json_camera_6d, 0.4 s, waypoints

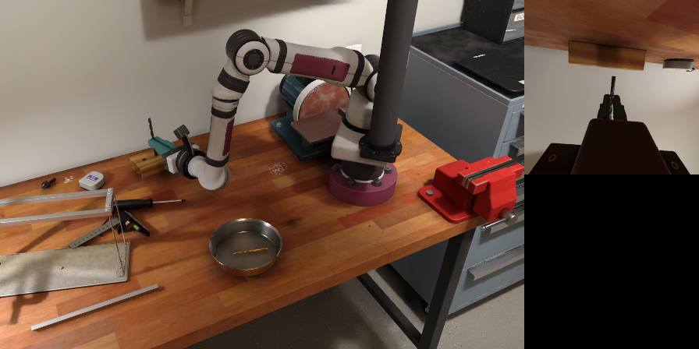R -263 -79 1272, -66 -34 67, -75 41 -53, 6. Camera 791, -1 -80 -60
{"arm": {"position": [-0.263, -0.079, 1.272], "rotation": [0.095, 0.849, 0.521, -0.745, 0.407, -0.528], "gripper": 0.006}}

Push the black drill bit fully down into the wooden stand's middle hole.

{"arm": {"position": [-0.264, -0.089, 1.297], "rotation": [0.071, 0.835, 0.545, -0.746, 0.407, -0.527], "gripper": 0.000}}
